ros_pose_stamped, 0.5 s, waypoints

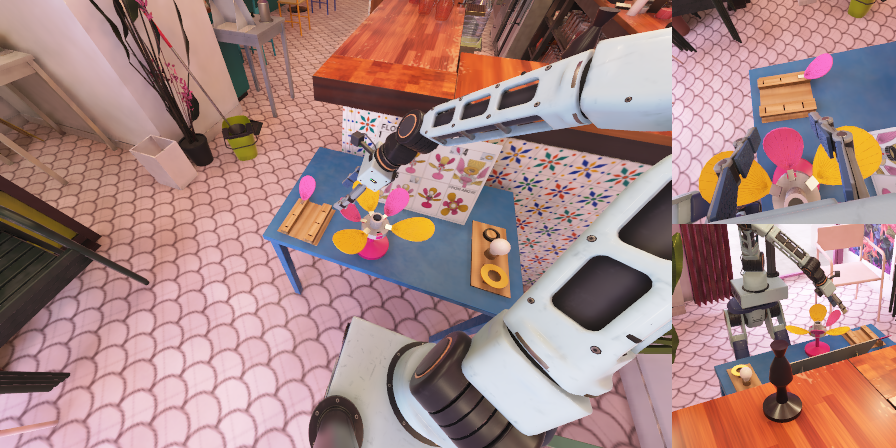R 416 299 233, 1 53 -85, 100 8 6, 77. Base. Camera -13 160 732, 53 20 -83, 36 -93 0
pose: {position: {x: 0.4163, y: 0.2994, z: 0.2332}, orientation: {x: -0.647, y: -0.710, z: -0.208, w: 0.184}}
gripper: {position: 0.0773}
base: {forward: 0.0000, left: 0.0000, turn_left: 0.000}

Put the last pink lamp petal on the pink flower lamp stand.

pose: {position: {x: 0.4454, y: 0.3806, z: 0.2425}, orientation: {x: -0.382, y: -0.894, z: -0.231, w: -0.045}}
base: {forward: 0.0001, left: 0.0000, turn_left: 0.000}
